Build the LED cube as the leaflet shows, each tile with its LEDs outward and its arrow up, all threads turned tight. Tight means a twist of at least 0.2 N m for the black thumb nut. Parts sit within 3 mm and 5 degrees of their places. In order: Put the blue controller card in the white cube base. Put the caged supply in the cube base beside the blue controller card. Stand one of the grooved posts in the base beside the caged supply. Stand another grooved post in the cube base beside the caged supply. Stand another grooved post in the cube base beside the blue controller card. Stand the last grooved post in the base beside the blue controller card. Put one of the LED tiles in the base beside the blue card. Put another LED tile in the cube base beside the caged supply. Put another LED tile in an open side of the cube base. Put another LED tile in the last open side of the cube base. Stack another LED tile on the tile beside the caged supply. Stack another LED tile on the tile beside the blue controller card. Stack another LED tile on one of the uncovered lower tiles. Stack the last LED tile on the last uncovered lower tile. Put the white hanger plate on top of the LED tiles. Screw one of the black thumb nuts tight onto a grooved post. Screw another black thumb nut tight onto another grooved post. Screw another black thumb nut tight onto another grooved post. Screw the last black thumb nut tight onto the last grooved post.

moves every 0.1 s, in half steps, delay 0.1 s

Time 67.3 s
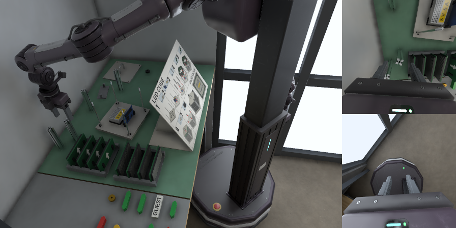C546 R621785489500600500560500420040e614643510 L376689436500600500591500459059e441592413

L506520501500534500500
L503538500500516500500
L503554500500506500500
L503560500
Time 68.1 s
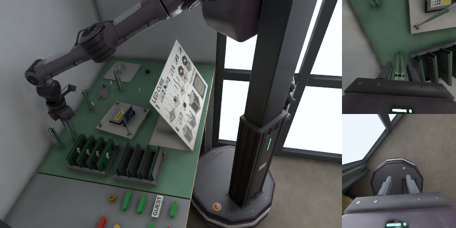C546 R621785489501600500560500420040e614643511 L376705436500600500580500440042e440600424

hold
hold
hold
hold
L504496499501500502460
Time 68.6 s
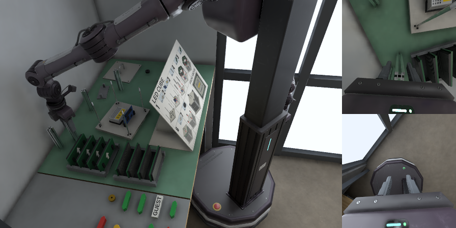C546 R621785489500600500560500420040e614643510 L376705436500600500580500440042e441600425

L504496499501500502460
L503496500500500500460
L503498500
L504498502500500500469
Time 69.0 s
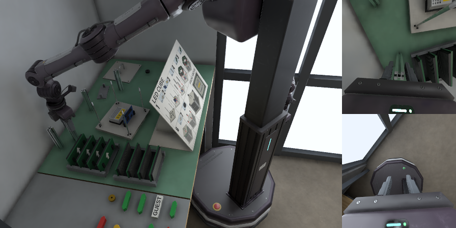C546 R621785489500600500560500420040e614643510 L376705436500600500580500440024e441600424

hold
hold
hold
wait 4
L504482499
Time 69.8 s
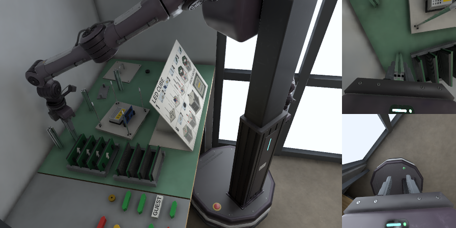C546 R621785489500600500560500420040e614643510 L376705436500600500580500440020e441600425

L508464501
L519438506500496500500
L532414514500492500500
L544396520500490500500
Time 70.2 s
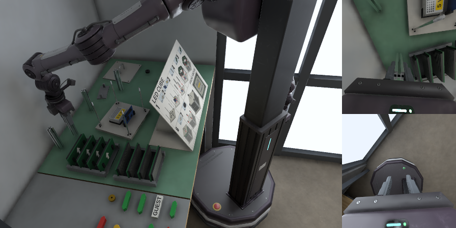C546 R621785489501600500560500420040e614643510 L378695438500600500581500442020e441596416

L554392528500488500500
L558390530500486500500
L558394530500486497500
L559404532500486497500
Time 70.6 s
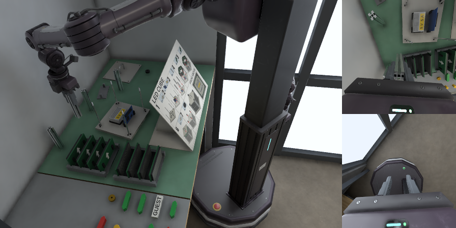C546 R621785489500600500560500420040e614643510 L389672443499600500587501450020e443579401

L560420533502484499500
L555452529502486499500
L543484523502490499500
L524510513500494500500
